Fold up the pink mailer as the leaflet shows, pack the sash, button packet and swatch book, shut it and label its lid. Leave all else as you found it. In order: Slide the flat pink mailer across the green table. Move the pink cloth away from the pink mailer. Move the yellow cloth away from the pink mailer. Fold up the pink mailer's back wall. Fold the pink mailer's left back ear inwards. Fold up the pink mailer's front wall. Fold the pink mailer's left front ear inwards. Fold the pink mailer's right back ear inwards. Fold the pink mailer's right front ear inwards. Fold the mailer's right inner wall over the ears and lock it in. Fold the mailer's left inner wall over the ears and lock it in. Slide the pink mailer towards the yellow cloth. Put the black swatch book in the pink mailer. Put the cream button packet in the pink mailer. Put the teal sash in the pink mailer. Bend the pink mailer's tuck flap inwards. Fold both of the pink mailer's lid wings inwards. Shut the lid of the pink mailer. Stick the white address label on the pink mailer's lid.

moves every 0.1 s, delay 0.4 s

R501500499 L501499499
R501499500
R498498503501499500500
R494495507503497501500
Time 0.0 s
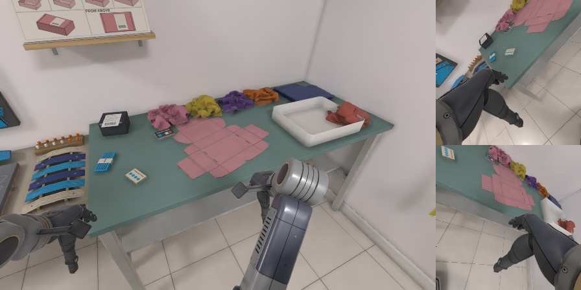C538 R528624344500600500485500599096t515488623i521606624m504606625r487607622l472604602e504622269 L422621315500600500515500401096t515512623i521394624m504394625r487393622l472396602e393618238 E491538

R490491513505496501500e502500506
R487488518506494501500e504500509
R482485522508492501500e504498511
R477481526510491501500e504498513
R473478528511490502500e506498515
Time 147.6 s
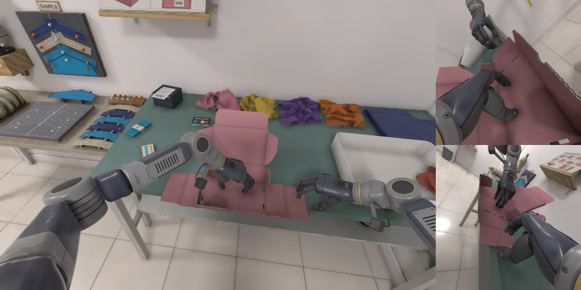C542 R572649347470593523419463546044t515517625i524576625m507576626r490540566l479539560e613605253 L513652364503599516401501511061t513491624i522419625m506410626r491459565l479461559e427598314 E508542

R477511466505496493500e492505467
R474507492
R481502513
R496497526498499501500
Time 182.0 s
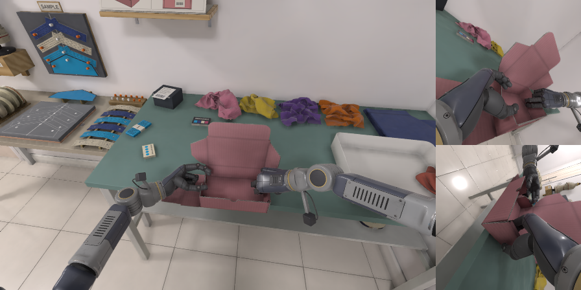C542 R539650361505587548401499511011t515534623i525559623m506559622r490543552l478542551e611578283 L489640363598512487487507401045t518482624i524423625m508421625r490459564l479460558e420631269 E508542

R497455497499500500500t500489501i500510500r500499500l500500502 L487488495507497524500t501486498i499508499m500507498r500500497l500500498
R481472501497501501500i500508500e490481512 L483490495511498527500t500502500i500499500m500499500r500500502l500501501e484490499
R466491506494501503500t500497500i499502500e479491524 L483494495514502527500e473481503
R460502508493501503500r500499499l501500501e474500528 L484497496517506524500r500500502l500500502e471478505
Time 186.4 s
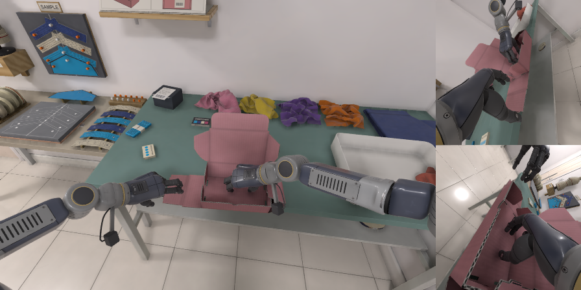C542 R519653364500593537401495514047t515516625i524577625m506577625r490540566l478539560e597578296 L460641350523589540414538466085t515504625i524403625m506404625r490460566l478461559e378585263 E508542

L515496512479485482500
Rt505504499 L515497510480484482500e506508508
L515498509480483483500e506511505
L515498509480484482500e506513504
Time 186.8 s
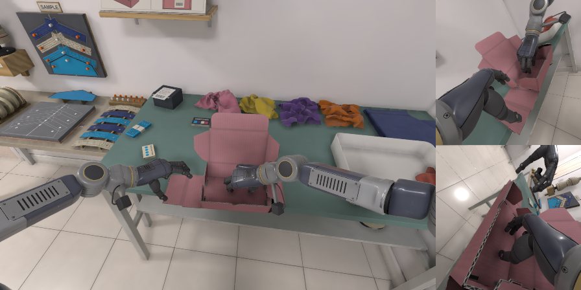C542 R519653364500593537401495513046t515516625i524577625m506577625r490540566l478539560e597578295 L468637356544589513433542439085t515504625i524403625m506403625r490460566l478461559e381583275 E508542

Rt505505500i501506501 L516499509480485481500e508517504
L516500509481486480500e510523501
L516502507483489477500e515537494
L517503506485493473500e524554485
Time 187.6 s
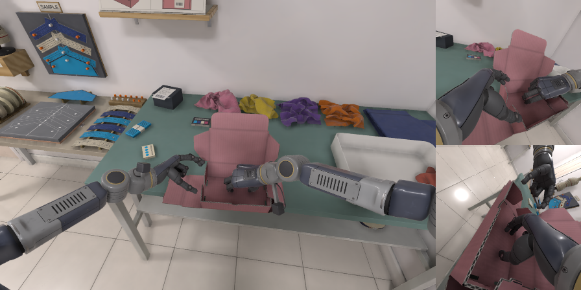C542 R519652364500593537401494513047t515516624i524577625m506577625r490540566l478539560e597578295 L483634363587549497488515402085t515504625i524403625m506403625r490460566l478461559e388597279 E508542

L501509500e511510496
Ri501506500 L499508501e507506497
Rt506505501 L499506501t500492500i500508500m500508500
L500505501499500500500t500489500i500512500m500512500
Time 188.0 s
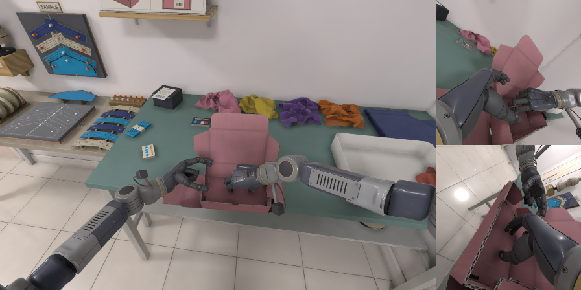C542 R519653364500593537401494513047t515516624i524578625m506577625r490540566l478539560e597578295 L490636364599512492491510401085t515504625i524403625m506403625r490460566l478461559e407623272 E508542

Ri501506501 L500504500t500489500i500512500m500512500
L500504500499500500500t499490500i500510500m500510500
L500504501498500500500t499497500i500505500m500505500
Ri502506501 L501504501t499497500i500504500m500504500
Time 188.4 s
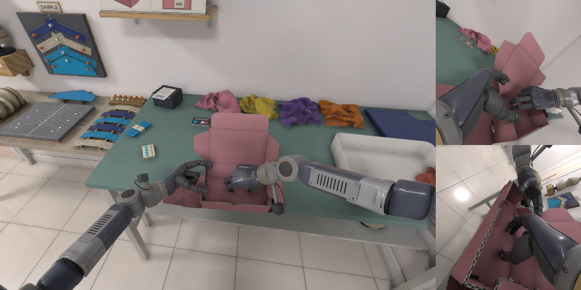C542 R519653364500593537401495513046t514516624i524578625m506577625r490540566l478539560e597578295 L490638364599512492491510401078t516500625i524407626m506407625r490460566l478461559e411626271 E508542

L501505500498500501500t499498500
L500506500
Rt507503499 L500506501498500500500t499501500m498501500
L500507501498500500500t499496500i500503500m498504500r500500499l501500499
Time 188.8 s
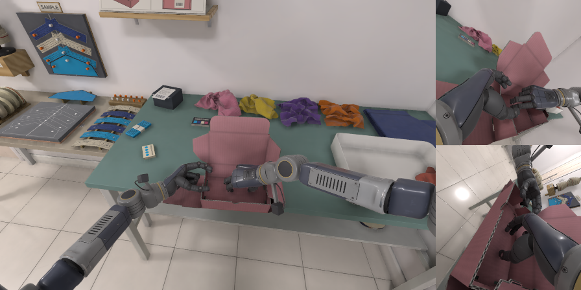C542 R519653364501593537401496513046t514517625i523578625m506577625r490540566l478539560e597577296 L490639364599512492491508401058t516491625i524419625m507417625r490460566l478461559e411626271 E508542

Ri502505501 L500508501498500501500t498495499m498504499r500500497l501500497
L500508501497500501500
L500508501t498496500r500500497
Lt498499500i500499500m497501500r500500497l500500498
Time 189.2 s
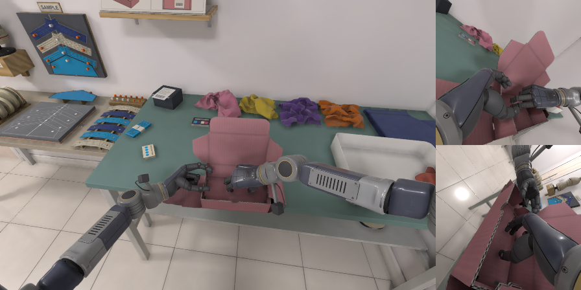C542 R519653364501593537401495513046t515517625i524578625m506577625r490540566l478539560e597578296 L490640364599511492491507401055t517489625i524420625m509418625r490460566l478461559e411626271 E508542

Lr499499498l500499498
Lt498501500l500500499
Lt498502500i500499500m497500501r500499501l500500501
R499503499t502505500i500499500m500498500 Lr500500502
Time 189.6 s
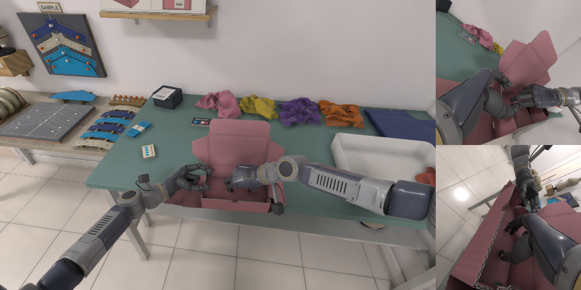C542 R519653364500593537401494513046t515516624i524578625m506577625r490540566l478539560e597578296 L490640364599512492491506401046t518483624i524423626m510421624r491460563l479461557e411626271 E508542

R499485499t502513498i499494499m500494499r500501498l501501498 L500508501500500500500i500499500l500500502
R499465498t500520496i499488498m500490498r500500497e505473501 L500508501501499500500t497502500r500500502
R501453494500499500500t498496501i500499500m500501501r500500501l501500500e508466498 L499508499501499500500
R505454490499498501500m500504501r500500501e512473492 L499508498501500501500m496499500r500500501e503501500
R512459489498497504500e518486486 Ll501500501
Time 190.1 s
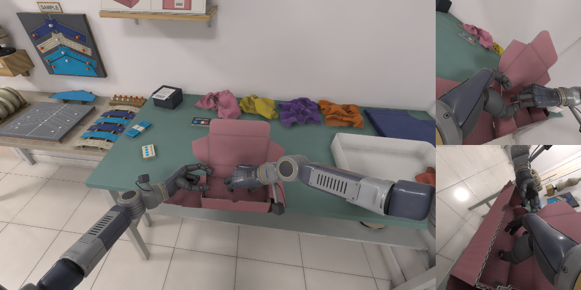C542 R519652364500593536401495513045t517518624i524579626m506577625r490540566l478539560e597578295 L490640363599512492491506401047t518483625i524421625m510420625r490459562l479460556e411626271 E508542

R510475491498497504500l500500501e515497487 L501507500
R504490497e506502494
hold
hold
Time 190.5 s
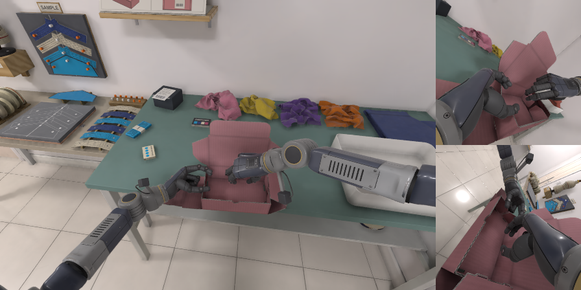C542 R520636361499593536401495511036t515523624i524574625m506574625r490540566l479539559e601567293 L490641363599512492491511401047t520482625i524421625m510420625r490459564l478460557e413627269 E508542

Lr500500501
R500499500 L500500500500500500500
hold
hold
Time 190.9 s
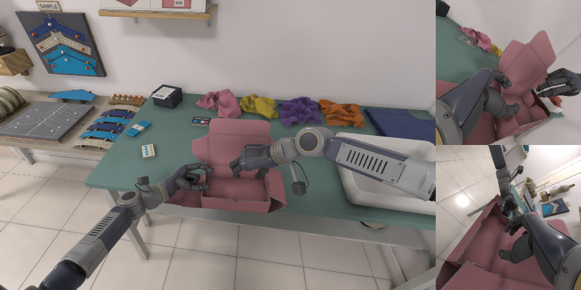C542 R522628359495594534401492509043t515517625i524576625m506576625r490540566l479539560e605565290 L490640363599512492491511401047t520483625i524421625m510420625r490459564l479460558e412627269 E508542

R500500499
hold
hold
R501499498 L500507498498499500500
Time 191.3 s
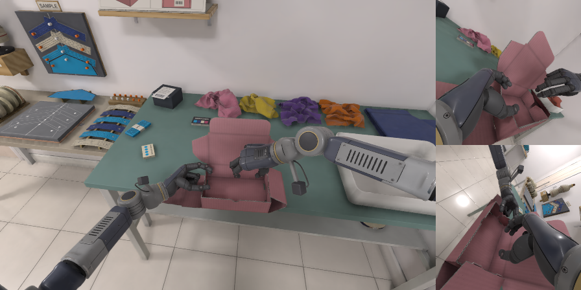C542 R522628358495594534401492509043t515517625i524576625m506576625r490540566l479539560e605564289 L490640363599512492491512401048t518484625i524421625m508420625r490459565l479460558e413627269 E508542

R505499496500499502500 L499511497497499501500
R522500492500496509500 L500511497
R539503488499493516500e526551461 L501509498498500501500
R548505487499492520500e520554458 L502509499
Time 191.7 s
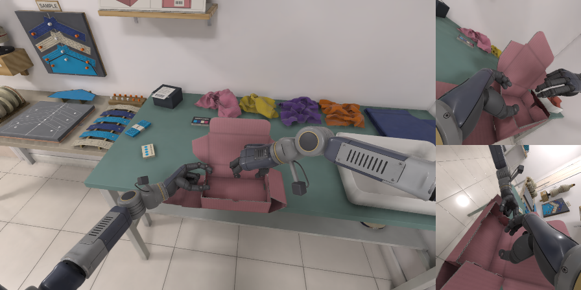C542 R523628358495594534401492509043t515517625i524576625m506576625r490540566l479539560e605564289 L490640363599512492491511401048t518484625i524421625m508420625r490459565l479460558e413627269 E508542

R548508488499492521500e509549464
R544513491498492521500e498543476
R538518495498493521500e490535490
R523521498498495516500
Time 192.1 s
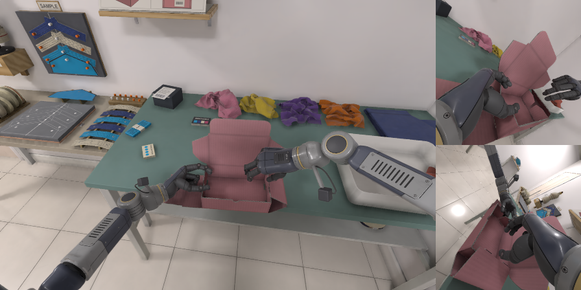C542 R534628354477592532403475502044t515517625i524576625m506576625r490540566l479539560e612576280 L490640363599512493492510401047t520482625i524421625m510419625r490459565l479460558e413627268 E508542

R507521499499497509500
R499520500499498506500
R498518500499498505500e485516506
R495511499e489512502
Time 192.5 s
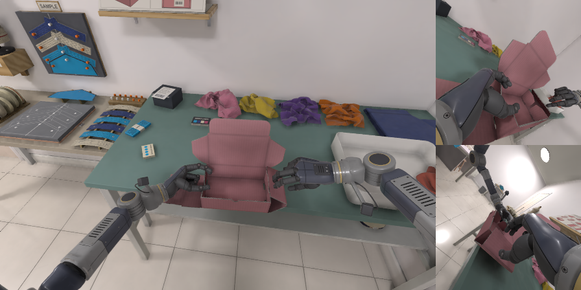C542 R551633351446580527416446493044t515517625i524576625m506576625r490540566l479539560e613595269 L490640363599512493492510401047t520482625i524421625m510419625r490459565l479460558e413627269 E508542

R491503498499500499500
R488496499500502493500
R486493500501504488500
R483493502500505483500
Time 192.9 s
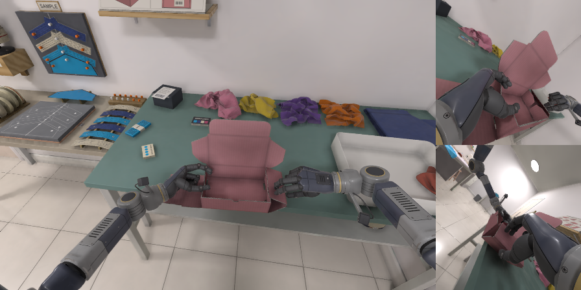C542 R551641351438574525422438491044t515517625i524576625m506576625r490540566l479539560e607603271 L490640363599512493492510401046t521482625i524421625m510420625r490459565l479460558e413627268 E508542

R481494503498505480500e513473508
R480495503496505480500
R481497503495505483500t500501499
R484500503495503487500
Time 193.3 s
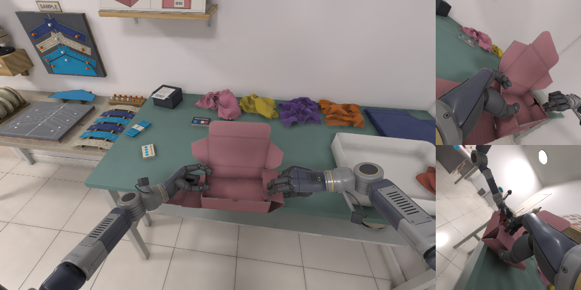C542 R546640351449582527414449494044t515517625i524576625m506576625r490540566l479539560e608603269 L490641363599512493492510401045t521481625i524421625m510421625r490459565l479460558e413627269 E508542

R487502502495502491500t500502499
R493502501497501495500
hold
R499500500t500504500
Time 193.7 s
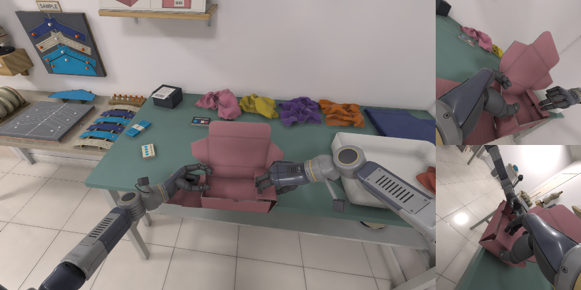C542 R539639352476594524403475502045t515516624i524576625m506576625r490540566l479539560e612590274 L490640363599512493492510401045t521482625i524421625m510421625r490459565l479460558e413627269 E508542

Rt500505500
R499501501499500500500
R498507506493500500500t500506500
R498512510489500500500t500502500i500497500m500497500e484498520
R498512508498500499500t501516498i499492499m500493499r500500499l500500499 L499508500
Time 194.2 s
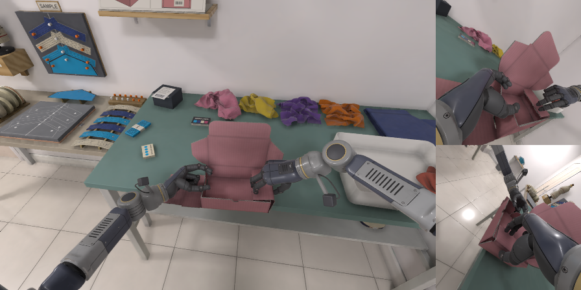C542 R537639352483596521402481504046t515515624i524576625m506576625r490540566l479539560e611585279 L490640363599512493492510401045t521482625i524421625m510421625r490459565l479460558e412627269 E508542

R498510505510501498500t502532491i498484496m500485495r500500497l500500497
R500510503516501497500t504544483i498479494m499481492l501500497
R499511504517501495500t503539484i499484495m499486494r500500497
R498512506517502493500t502529488i499484496m500488497r500500497l501501497e505501493
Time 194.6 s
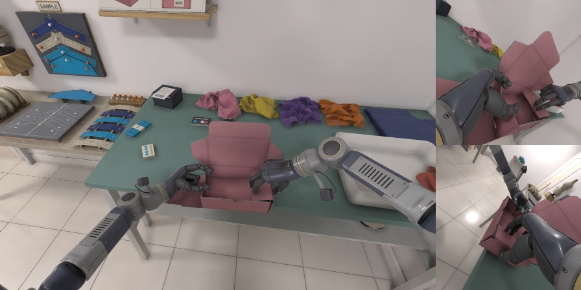C542 R536642354483598512402482506044t515517624i524576625m506576625r490540566l479539560e607585284 L490640363599512493492510401045t521482625i524421625m510421625r490459565l479460558e412627269 E508542

R497511506515502491500t501514496i499490498
R498511505511503491500t501508499i499492499m500491499r500500497
R500510506506503493500t501505499i499494498m499494498r500501497l500500498
R502506506t501503499i500500501m499499500l500500498
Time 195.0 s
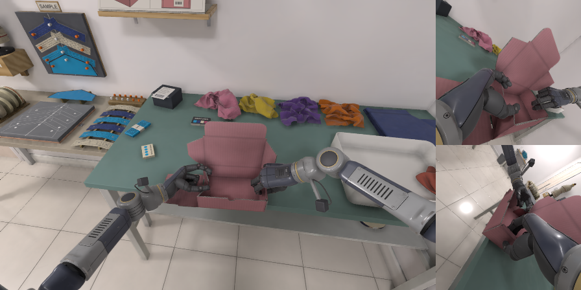C542 R537647357488594531401486505004t516541619i522560622m505560620r490540563l479539557e609588280 L489641363599512493492510401048t521483625i524421625m510419625r490459565l479460558e412627268 E508542

R505502505501500500500t501504499i500499500m500498500r500501497l500500498
R506500504501499502500t501510497i500497499m500496499l500501498
R506499502501498503500t501516494i499491497m500490496r500501498
R507499502t502522489i498487494m499486492
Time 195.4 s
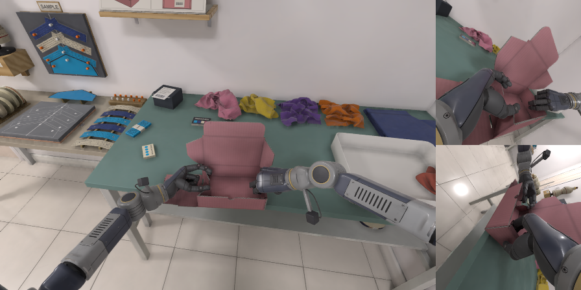C542 R537649360500588547400497507004t515539621i523558623m506558621r490540560l479540554e611584280 L490641363599512493492510401048t521483625i524421625m509418625r490459565l479460558e413627269 E508542

R507499501t502522489i498486494m499484491r500501499l500501499
R507499501500502498500t503525487i497480492m499479489r499502499
R507499501500503497500
Rt503526487
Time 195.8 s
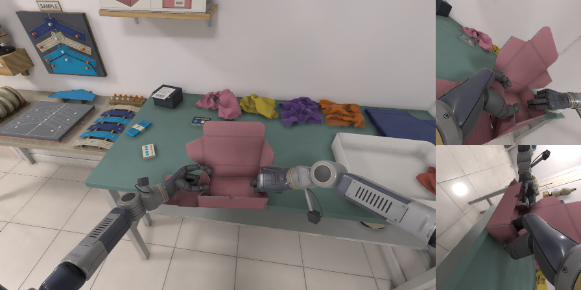C542 R538649360497588548400494505004t516540621i523560624m506560623r490541557l478541552e611587278 L490641363599512493492510401048t521483625i524421625m509418625r490459565l479460558e413627268 E508542

Rm499480489
Rm499480489
hold
hold
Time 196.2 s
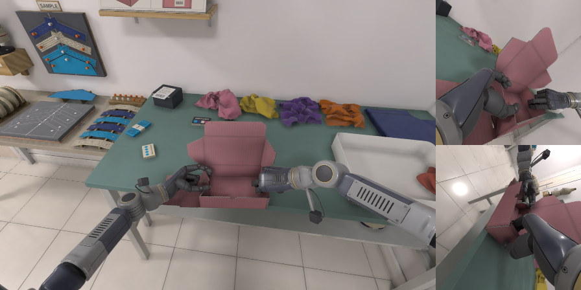C542 R539649360499588547400496506003t515541621i524558624m506559622r490543556l478542551e611586278 L490641363599512493492510401047t521482625i524421625m509420625r490459565l479460558e413627268 E508542

R502506500500498497500
R500511499500496496500
R500516499499497497500
R501520499t506532482i497484493m500485493e496505503
R502521499e497505502
R503520499t505526488i498489495m500490496e497508500
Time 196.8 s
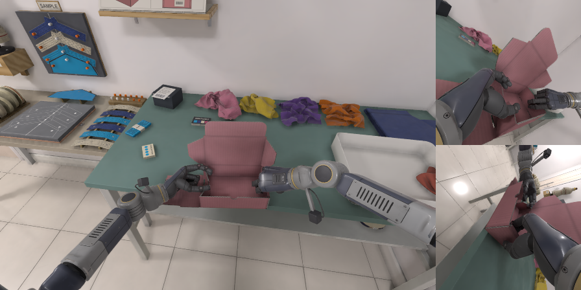C542 R539649360500588548400497505003t515540621i524557624m505558623r490543556l478542551e611585279 L490641363599512493492510401047t521482624i524421625m509420625r490459565l479460558e413627268 E508542

R502521499t502509497i499496499m498496498
Rt500499500i500501500m498500499
R503521499m499501500
R503521499
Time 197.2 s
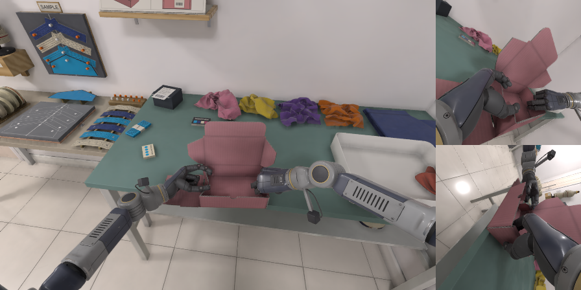C542 R539650361500587549400498503003t513539622i524556623m507556622r489544555l478542551e610585281 L490641363599512493492510401047t521482624i524421625m509419625r490459565l479460558e413627270 E508542

hold
Rr500500502
Rt500504499m500498500
Rt500505499
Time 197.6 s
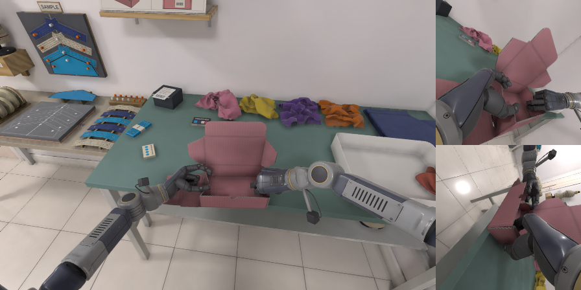C542 R538651361500587549400499503007t513535623i524557623m506557621r489543554l478542550e610586281 L490641363599512493492510401047t521482624i524421625m509419625r490459565l479460558e413627270 E508542

Rt500505498
R504524498t501506498r501500503
R504527498m499499499
R505527498t501507498
Rt500502499i500505501m499505500r501500504l500500501
Rt501493500i500513501m500515502r501500509l501498503
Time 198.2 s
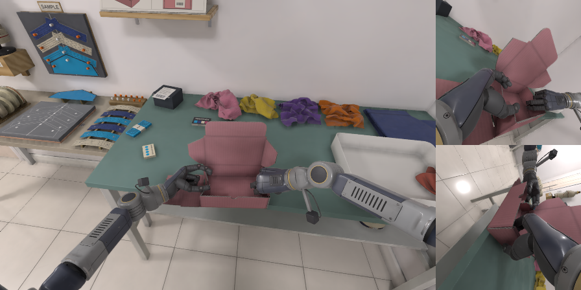C542 R538651362501587549400499503008t513534623i524557623m506556622r489543553l478542550e610586281 L490641363599512493492510401047t521482624i524421625m509419625r490459565l479460558e413627270 E508542

Rt502489501i500514502m501517503r501499515l501498505
Rt502488502m501512503r500499516l502497505
Ri500505501m501505502r500500518l501499505
Rr500501517
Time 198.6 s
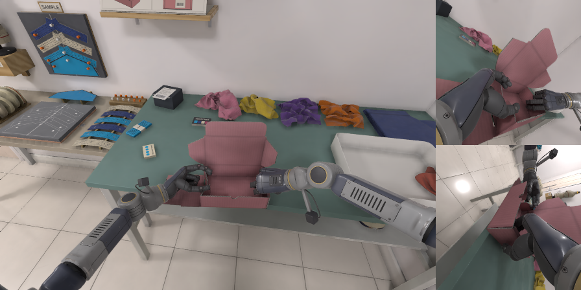C542 R538651362501587550400499503009t513533622i524558624m505557621r490543553l478542550e610586282 L490641364599512493492510401047t521482624i524421625m509419625r490459565l479460558e414627270 E508542

Rr500501517l500501503
Ri500501500r499502517l500500502
Rr499502517
Rr499503518l501500501
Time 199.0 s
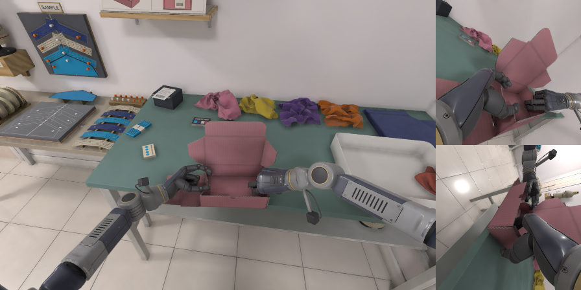C542 R539650362500586551400498503035t515522624i524572626m506573625r490541556l479539556e610587281 L490641364599512493492510401047t521482624i524421625m509418625r490459565l479460558e413627270 E508542

Rr499504519
Rr499504520
R500529501r499505520
R498519501r499506520
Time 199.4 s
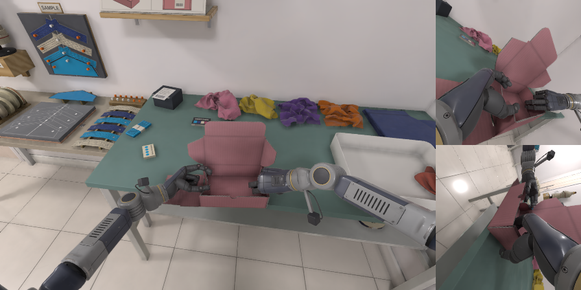C542 R539650362499586551400497503038t515520624i524573626m506573625r490540559l478539559e611587280 L490641364599512493492510401047t521482624i524421625m509418625r490459565l479460558e413627271 E508542

R496507502r499506520
R494497503e497485511
R495487502t500496500i500504500m500504500r499507514e499480510
R497473501i500505500m500505500r499505508e502475507
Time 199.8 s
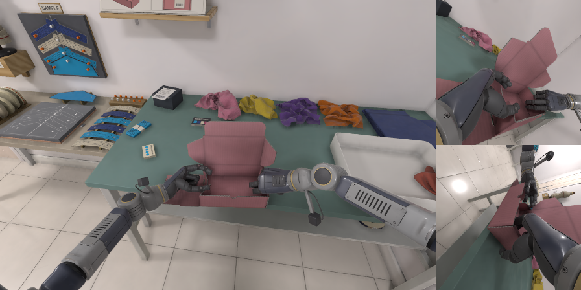C542 R539650362498586552400496503038t515520624i524573626m506573625r490539563l479539559e611588280 L490641364599512493492510401047t520482624i524421625m509418625r490459565l479460558e413627271 E508542

R499460500r500497492
R500463499r501495486
R498473500r501495488
R483487505497501501500r500498494
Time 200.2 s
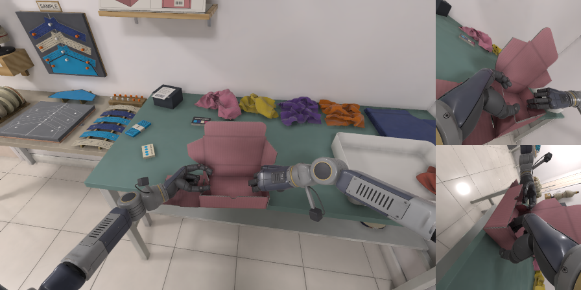C542 R538646360500588548400499502039t515520624i524574626m506574625r489544582l479539559e611582280 L490641363599512493492510401047t520483625i524421625m509420625r490459565l479460558e413627268 E508542

R466497510494501502500r500500497e478493527
R459504511493501502500r500500498e472495531
R461507511493502502500r500500498e471503527
R473520507495501502500r500500498e478512517
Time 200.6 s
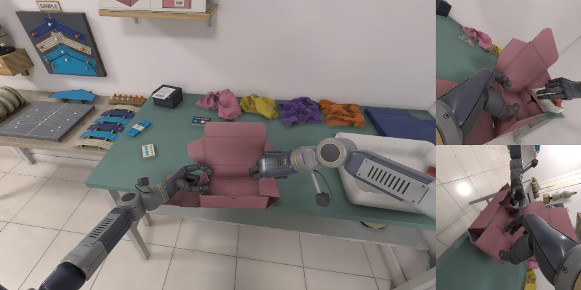C542 R538631360501588547400500503046t515516624i524578626m506578625r490541572l479539559e612573281 L490641363599512493492510401047t520483625i524421625m509421625r490459565l479460558e413627268 E508542

R486534503r500500498
R495541501500500501500
R499540500r500499499
R501530499500500500500r500499499e494518499
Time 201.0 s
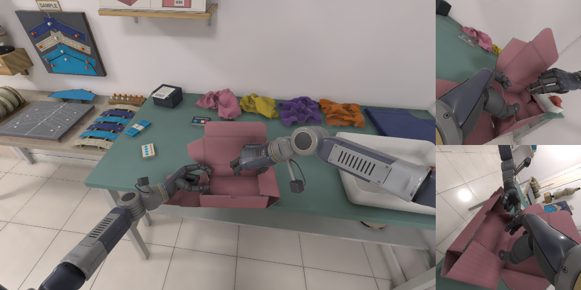C542 R522631364499593538400497505047t515516624i524578626m506578625r490541569l479539559e602572293 L490640362599512493492510401047t520483625i524421625m509420625r490459565l479460558e413627268 E508542

R501519500e496509500
R500514500
R500513499
R501514500
